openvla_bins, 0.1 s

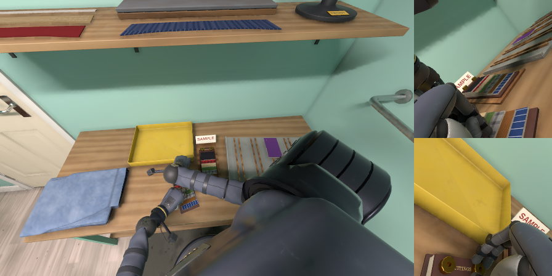R -130 164 824, 7 58 82, 2 -82 58, 10, tips 16 35 124, 24 59 126, 6 62 126, -10 43 56, -22 42 51. L -104 282 761, 29 19 94, -49 87 -3, 0, tips 21 -44 80, 17 -48 125, 6 -44 74, -10 -40 66, -22 -38 60. Base. Head -42 52. Camera 796, 0 -62 -79

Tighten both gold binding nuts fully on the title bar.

128 128 128 128 132 134 0 128 130 127 128 127 128 128 127 128 128 128 128 128 128 128 128 128 128 128 128 128 0 128 128 128 128 128 128 128 128 128 128 128 128 128 128 128 128 128 128 128 128
